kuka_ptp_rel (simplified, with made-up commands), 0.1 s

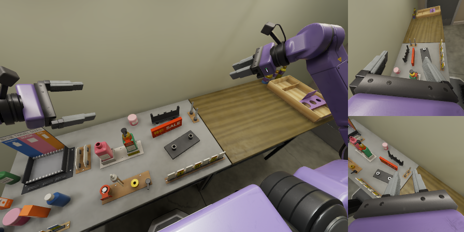R joints 142 104 71 115 79 92 -60, 461 -412 1272, 64 39 -66, 67 -70 25, 34. L joints 127 70 70 120 126 44 -72, 486 106 1280, 33 -84 -44, -90 -14 -41, 94. Torso joints 842. Base. Camera 122 -29 1554, 60 -24 -76, -37 -93 0

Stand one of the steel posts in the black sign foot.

R: PTP_REL {A1 -1.15, A2 -1.04, A3 -3.27, A4 0.58, A5 -1.60, A6 -5.10, A7 6.98}
L: PTP_REL {A1 -0.06, A2 -0.08, A3 0.00, A4 -0.10, A5 0.05, A6 -0.01, A7 -0.07}
